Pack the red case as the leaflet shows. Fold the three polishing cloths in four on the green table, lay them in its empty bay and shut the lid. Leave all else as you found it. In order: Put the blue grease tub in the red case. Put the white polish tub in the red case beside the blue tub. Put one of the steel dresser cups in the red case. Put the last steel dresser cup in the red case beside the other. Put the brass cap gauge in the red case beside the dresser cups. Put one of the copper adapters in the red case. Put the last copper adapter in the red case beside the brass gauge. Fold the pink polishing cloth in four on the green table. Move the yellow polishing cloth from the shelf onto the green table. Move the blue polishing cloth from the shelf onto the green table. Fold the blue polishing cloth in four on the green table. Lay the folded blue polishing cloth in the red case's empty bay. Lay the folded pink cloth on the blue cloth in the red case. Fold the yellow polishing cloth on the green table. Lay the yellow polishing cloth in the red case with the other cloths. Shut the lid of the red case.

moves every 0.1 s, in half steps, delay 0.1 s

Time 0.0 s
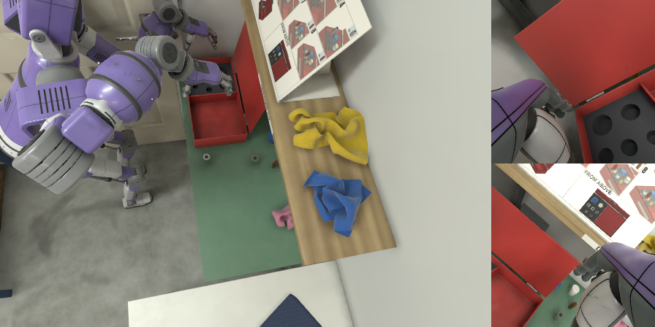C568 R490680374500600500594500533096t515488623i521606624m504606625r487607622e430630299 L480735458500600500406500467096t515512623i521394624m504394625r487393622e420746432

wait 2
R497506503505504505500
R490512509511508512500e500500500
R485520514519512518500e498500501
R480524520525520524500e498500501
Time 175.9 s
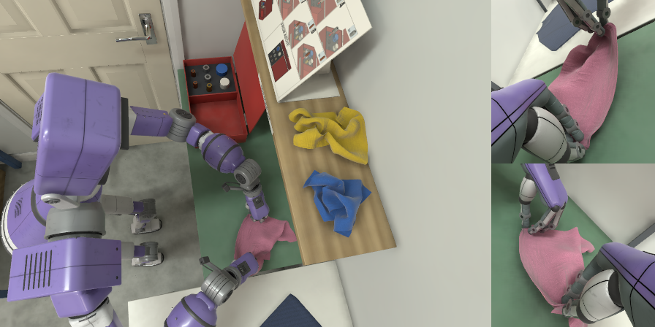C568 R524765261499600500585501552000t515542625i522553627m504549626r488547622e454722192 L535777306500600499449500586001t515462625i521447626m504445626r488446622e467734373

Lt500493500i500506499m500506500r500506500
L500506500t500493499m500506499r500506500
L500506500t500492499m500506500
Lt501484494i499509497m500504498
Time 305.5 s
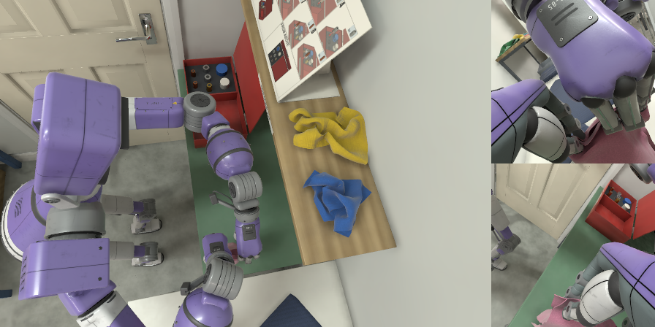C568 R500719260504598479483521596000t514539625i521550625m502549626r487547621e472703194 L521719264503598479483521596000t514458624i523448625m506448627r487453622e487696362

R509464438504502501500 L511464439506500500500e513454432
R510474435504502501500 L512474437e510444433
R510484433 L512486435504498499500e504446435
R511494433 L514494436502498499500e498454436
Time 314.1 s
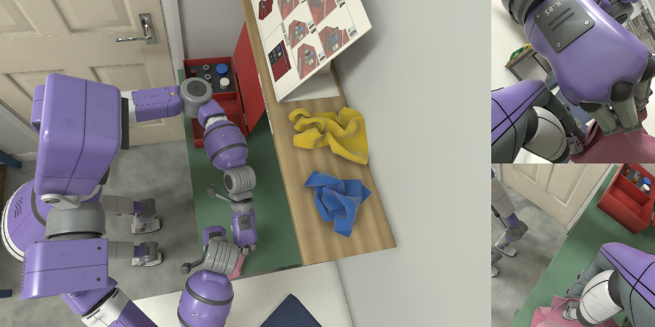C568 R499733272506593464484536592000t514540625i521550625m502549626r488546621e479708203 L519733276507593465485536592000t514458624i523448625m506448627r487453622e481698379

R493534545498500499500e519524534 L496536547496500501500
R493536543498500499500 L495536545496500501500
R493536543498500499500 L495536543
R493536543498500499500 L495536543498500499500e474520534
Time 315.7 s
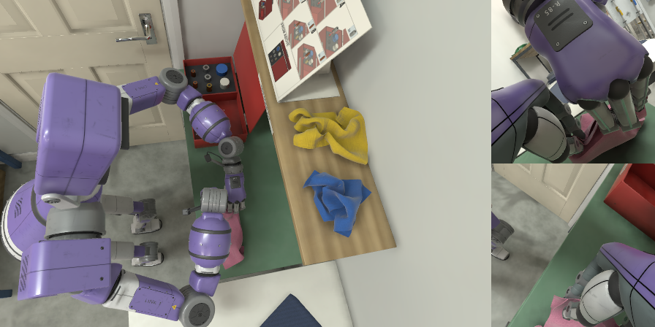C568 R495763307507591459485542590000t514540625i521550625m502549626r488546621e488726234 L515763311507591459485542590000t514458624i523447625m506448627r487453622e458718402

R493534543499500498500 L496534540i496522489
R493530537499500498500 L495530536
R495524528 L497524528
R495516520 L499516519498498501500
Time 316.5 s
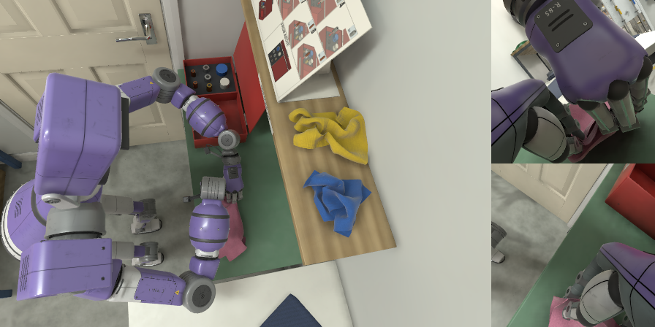C568 R494769314507591459485542590000t514540625i521550625m502549626r488546621e488730242 L514769318507591458485542589000t514458624i522447625m506448627r487453622e453722404

hold
L500500500
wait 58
R497492503 L500490500502500499500
R495480505502500499500 L498478501504500499500
R494462508506500500500 L497462503506500500500
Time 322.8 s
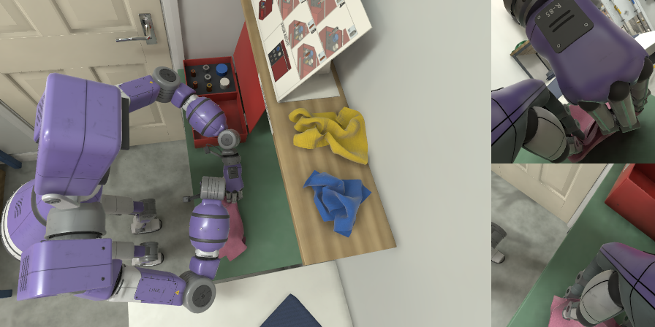C568 R493766315507591460485541590000t514540625i521550625m502549626r488546621e488729242 L514766319507591460485541590000t514458624i522447625m506448627r487453622e453720405

R494448508509500502500 L497448505509500502500
R494440508509500502500 L496440507511500501500e511450518
R492436510511500501500 L494436508511500501500e510446516
R492436510511500501500 L494436508511500503500
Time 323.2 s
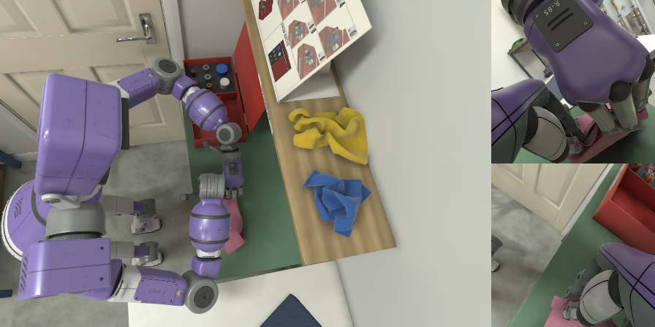C568 R492753317506594467485533593000t514540625i521550625m502549626r488546621e490726242 L512753321506594467485534593000t514458624i522447625m506448627r487453622e455711408

R492436510511500503500 L496436507511500503500
R492436510511500503500 L496434507511500503500
R492434510511500503500 L496432507513500503500
R492432510515500502500 L494434510515500502500
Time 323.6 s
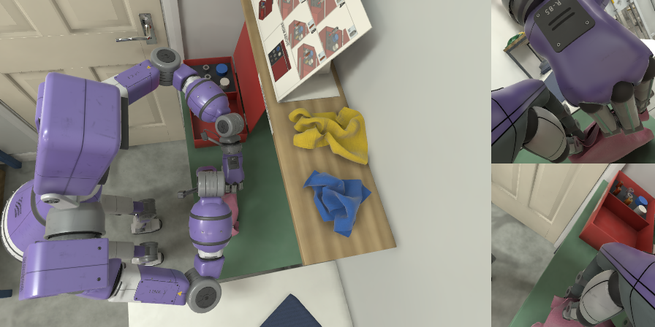C568 R491741319504597474484526595000t514539625i521550625m502549626r488546621e493721244 L511741322504597474484526595000t514458624i522447625m506448627r487453622e457702410

R494434510517500502500 L494434510517500504500e516446500
R494434510519500503500 L496434509519500503500
R494436508520500505500 L496436507521500503500
R494438508519500503500 L496436507521498503500
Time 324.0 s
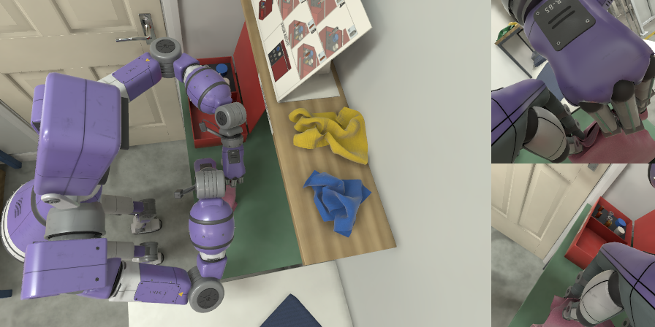C568 R489726322502599490483510598000t514539625i521549625m502549626r488546621e495718244 L510726325502599490484511598000t514457624i522447625m506448627r487453622e460691410

R495442505519500503500 L497440505522498505500
R497458495522500505500 L499456496522500505500
R500474484522502505500 L500474484524500504500
R503494470522502505500 L503494470526500504500
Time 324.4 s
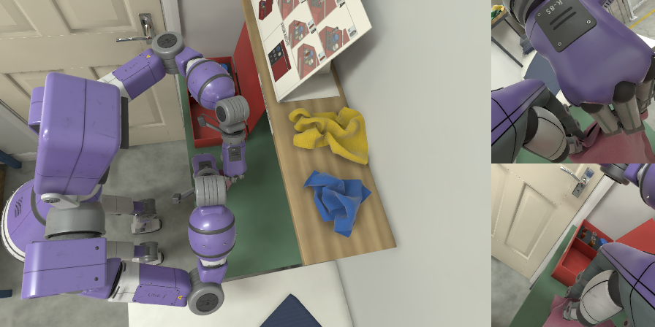C568 R489717321499600506484494598000t514539625i521549625m502549626r488546621e494718241 L509718324499600506483494598000t514457624i522447625m506448627r487453622e465683405

R504508460524500504500 L504506460524500504500e545468449
R505516455519500503500 L505516455519500503500e539472451
R505518455515500502500 L505518455515500502500e537486451
R505520457511500501500 L505520457511500501500e532492455
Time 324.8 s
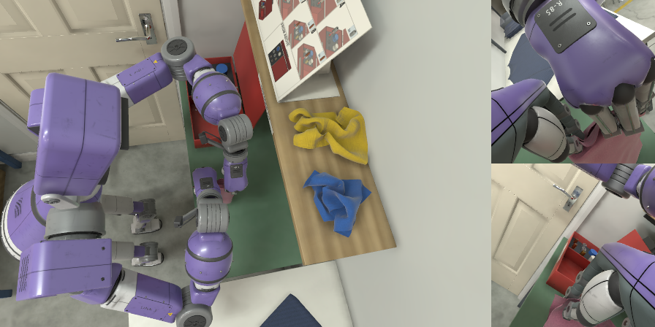C568 R490720313497598518484481597000t513539625i521549625m502549626r488546621e486726228 L510720316497598518484481597000t514457624i522447625m506448627r487453622e474677394

R505524455507500502500 L507522457508500500500e528500458
R507518455504500501500 L509518456506500498500e526502458
R507520455504500501500 L507522455504500501500e524504459
R507514455 L507514455
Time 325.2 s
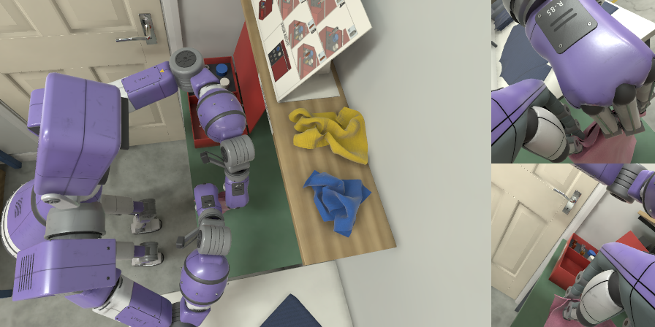C568 R491725303497597523484476596000t513539625i521549625m502549626r488546621e478730218 L512725305496597523484476596000t514457624i522447625m506448627r487453622e480678385

R507510455 L509510456502500499500
R507510455 L509512456
R508508452 L509510454
R508506452 L509508454
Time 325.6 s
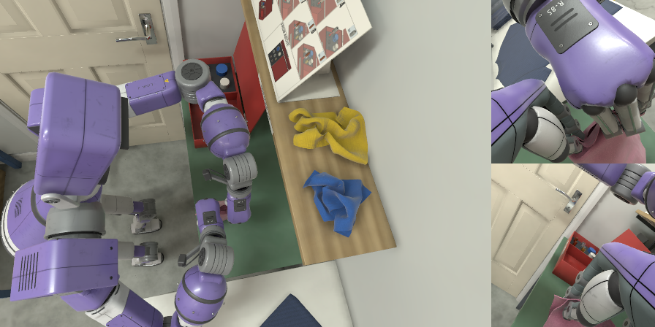C568 R492727294497597523484476596000t513540625i521549625m502549626r488546621e471729209 L513727297496597524484475596000t514457624i522447625m506448627r487453622e484678376

R509506454 L509508454
R509508454 L509508456499500498500
R506508459 L508506461
R505504470 L506504469e507496471
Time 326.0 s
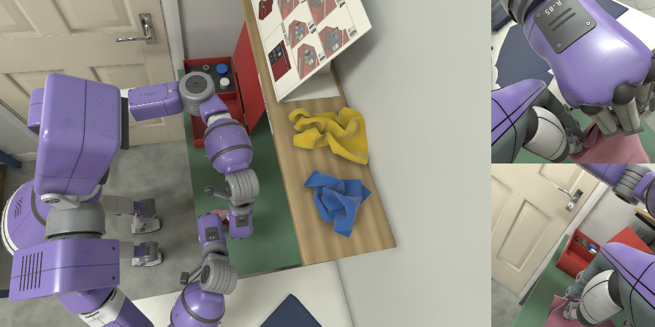C568 R494728284497597523484476596000t513540625i521549625m502549626r488546621e465727202 L515728287496597524484475596000t514457624i522447625m506448627r487453622e486679367

R503502479 L505504480e504496483
L502502491e502498491
hold
R500500500
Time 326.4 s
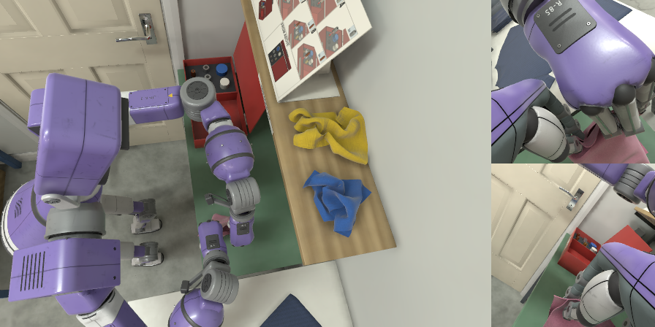C568 R495729282496597523484477596000t513540625i521549625m502549626r488546621e464727201 L515729284496597524484476596000t514457624i522447625m506448627r487453622e487678364

hold
hold
hold
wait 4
R503504495 L503504495
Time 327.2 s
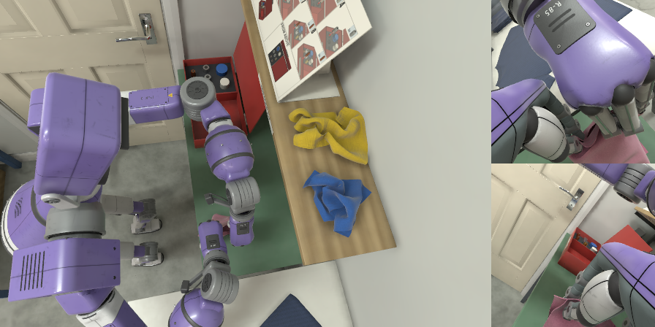C568 R495729282496597523484477596000t513540625i521549625m502549626r488546621e464727201 L515729284496597524484476596000t514457624i522447625m506448627r487453622e487679364

R505508486 L507508488
R509514477 L511516479498500501500
R513518470 L513520470
R515520463498500501500 L514522467498500499500
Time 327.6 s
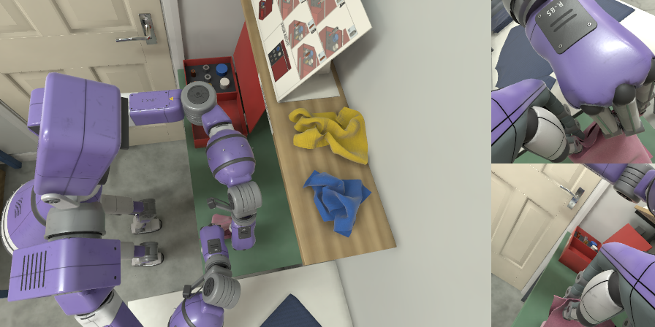C568 R497732276496597523484477596000t513540625i521549625m502549626r488546621e461727199 L517732279496597523484477596000t514457624i522447625m506448627r487453622e488681360

R517522461 L515522463
R519524460498500501500 L515524463498500499500
R517522461 L515524463498500499500
R515524463496500499500 L516524465498500499500
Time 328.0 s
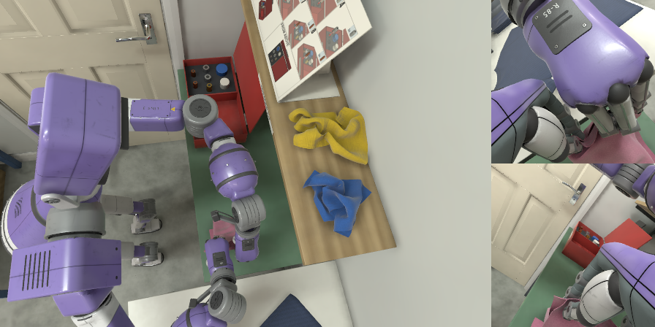C568 R500737268496597522483477596000t513540625i521549625m502549626r488545621e457726196 L520737271496598521484478596000t514457624i522447625m506448627r487453622e488684352

R513526463 L514526465496500499500
R513530463494500500500 L512530466493500498500e501516471
R510532466493500498500 L510532466493500498500
R508532469493500498500 L508534469493500498500
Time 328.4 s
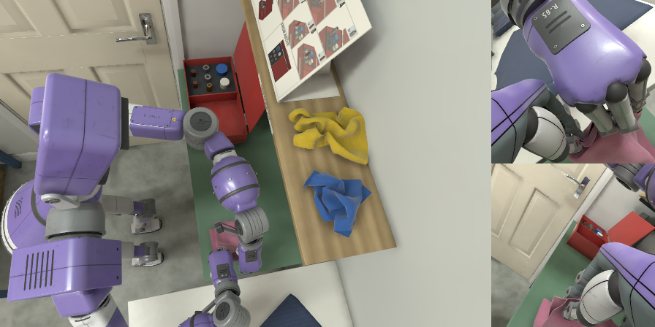C568 R503744260497598518483482597000t513540625i521549625m502549626r488545621e454725193 L523744264497598517484482597000t514457624i522447625m506448627r487453622e488688345

R508532469493502498500 L508534469493500498500
R508534467493502498500 L508534469493500498500
R508534467492500500500 L510534468493500498500
R506534469492500500500 L508534469493500498500
